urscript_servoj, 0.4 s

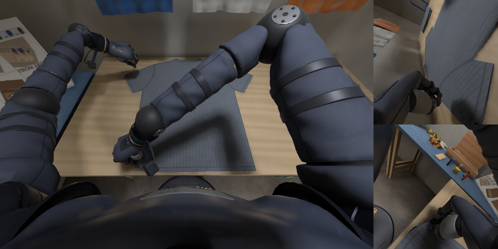R joints 103 -5 -108 117 78 -31 26, 223 179 850, -3 0 -100, -24 97 1, 0, tips 12 38 125, 21 49 125, 4 51 126, -12 47 122, -28 49 109. L joints 71 38 -55 50 103 -69 -97, 719 285 879, 48 -4 -88, 0 100 -4, 0, tips 15 -43 123, 22 -53 126, 4 -51 125, -13 -53 122, -28 -54 110. Torso joints 597. Base. Head 0 60. Camera 117 0 1291, 50 0 -87, 0 -100 0
servoj([1.7896, -0.0830, -1.8904, 2.0396, 1.3658, -0.5467, 0.4480]) # right
rq_move(255) # right
set_thumb([0.012, 0.038, 0.125]) # right
set_index([0.021, 0.049, 0.125]) # right
set_middle([0.004, 0.051, 0.126]) # right
set_ring([-0.012, 0.047, 0.122]) # right
set_little([-0.028, 0.049, 0.109]) # right
servoj([1.2456, 0.6579, -0.9649, 0.8800, 1.7911, -1.2051, -1.7008]) # left
rq_move(255) # left
set_thumb([0.015, -0.043, 0.123]) # left
set_index([0.022, -0.053, 0.126]) # left
set_middle([0.004, -0.051, 0.125]) # left
set_ring([-0.013, -0.053, 0.122]) # left
set_little([-0.028, -0.054, 0.110]) # left
set_torso([0.597])
set_base([0.000, 0.000, 0.0000])
set_head([0.0005, 1.0493])

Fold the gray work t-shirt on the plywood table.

set_thumb([0.019, 0.072, 0.108]) # right
set_index([0.019, 0.031, 0.116]) # right
set_middle([0.005, 0.041, 0.121]) # right
set_little([-0.027, 0.049, 0.109]) # right
servoj([1.2723, 0.6453, -0.9892, 0.8503, 1.7630, -1.2231, -1.5372]) # left
rq_move(137) # left
set_thumb([0.015, -0.017, 0.124]) # left
set_index([0.021, -0.077, 0.126]) # left
set_middle([0.004, -0.076, 0.126]) # left
set_ring([-0.012, -0.077, 0.122]) # left
set_little([-0.028, -0.077, 0.109]) # left
set_base([0.000, 0.000, -0.0001])
